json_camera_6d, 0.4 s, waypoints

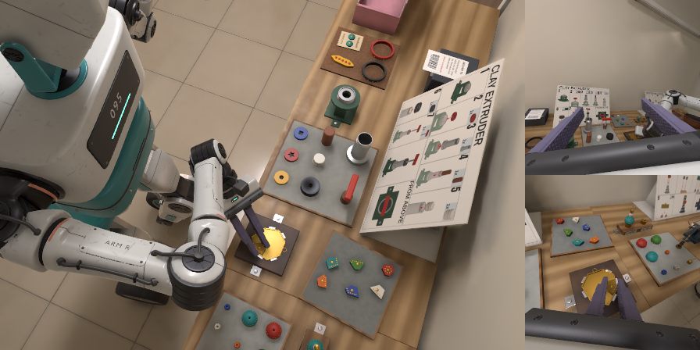R -8 168 991, 41 80 43, -80 54 -25, 21. L -83 -391 857, 68 69 -23, -67 47 -57, 128. Base. Camera 1011, 1 -41 -91
{"right": {"position": [-0.008, 0.168, 0.991], "rotation": [0.432, 0.244, -0.868, -0.803, 0.543, -0.247], "gripper": 0.021}, "left": {"position": [-0.083, -0.391, 0.857], "rotation": [0.290, -0.548, -0.785, -0.671, 0.468, -0.575], "gripper": 0.128}, "base": [0.000, 0.000, 0.000]}

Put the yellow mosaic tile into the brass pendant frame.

{"right": {"position": [-0.008, 0.168, 0.991], "rotation": [0.429, 0.251, -0.868, -0.809, 0.533, -0.246], "gripper": 0.036}, "left": {"position": [-0.084, -0.392, 0.857], "rotation": [0.290, -0.548, -0.785, -0.671, 0.468, -0.575], "gripper": 0.128}, "base": [0.000, 0.000, 0.000]}
